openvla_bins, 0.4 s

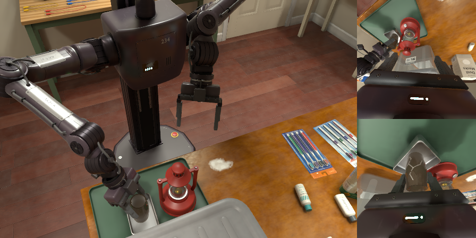R -123 271 896, 45 74 50, 39 -67 64, 57. L 56 15 858, -7 96 26, 99 10 -9, 100. Base. Camera 915, 1 -69 -72

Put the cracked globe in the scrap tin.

128 128 128 128 128 128 180 128 128 128 128 128 128 232 128 128 128
